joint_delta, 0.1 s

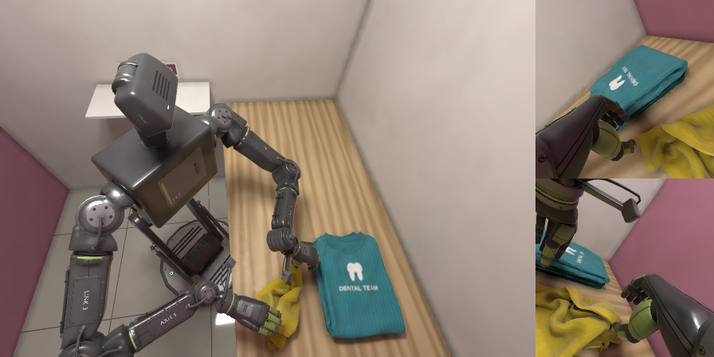R joints 54 51 -82 119 -6 -52 83, 513 -120 132, 47 18 -87, 84 22 50, 48, tips 15 15 124, 21 78 126, 4 78 125, -13 79 122, -27 81 109. L joints 54 18 -66 96 18 -104 93, 527 83 105, 4 -4 -100, -82 -57 -1, 34, tips 14 -23 125, 21 -71 125, 4 -72 126, -13 -72 122, -28 -74 109. Torso joints 462. Base. Camera 510 -233 1020, -27 50 -82, 82 57 7

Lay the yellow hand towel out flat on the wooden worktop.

R495521500486488558500498t500505499i500498499m500499500r500497500l500498500 L496498501496498503505504t500502500i500498500m500498500r500498500l500498500 B500500500
